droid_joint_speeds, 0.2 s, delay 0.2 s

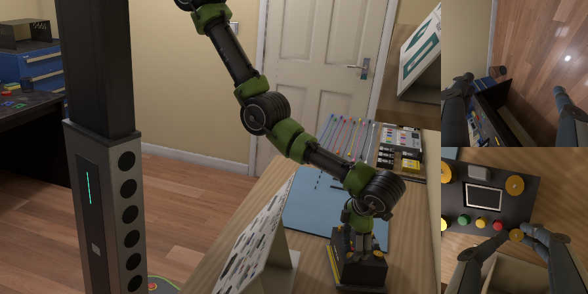R joints 90 34 46 25 -111 40, 126 -735 949, 0 0 -100, -61 -79 0, 18, tips 0 -17 145, 12 18 146, -12 18 147. L joints 81 -1 88 0 -83 -46, 216 646 918, 54 41 -74, -62 -40 -67, 126, tips 0 75 145, 12 -74 147, -12 -74 147. Torso joints 822. Base. Camera -751 -1027 1620, 69 59 -41, 66 -75 3

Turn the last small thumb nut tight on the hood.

[0.13, -0.44, 0.71, 0.63, 0.79, 1.72, 1.00, 0.000, 0.009, -0.002, 0.000, -0.006, -0.006, 0.000, 0.000, -0.005, 0.00, 0.00, 0.00, 0.00, 0.00, 0.00, 0.00, 0.000, 0.000, 0.000, 0.000, 0.000, 0.000, 0.000, 0.000, 0.000, 0.000, 0.000, 0.000, 0.00]
